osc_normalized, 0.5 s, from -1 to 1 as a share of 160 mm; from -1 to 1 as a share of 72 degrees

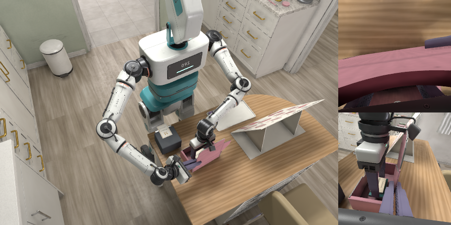R 507 -139 109, -3 87 -49, 100 3 1, 6. L 450 -73 31, 5 0 -100, 0 -100 0, 82. Base. Camera 834 -520 1183, -50 31 -81, 52 85 1

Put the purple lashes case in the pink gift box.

[0.000, 0.000, 0.000, 0.000, 0.000, 0.000, 1.00, -0.023, 0.067, 0.361, 0.003, -0.042, 0.021, -0.29, 0.000, 0.000, 0.000]
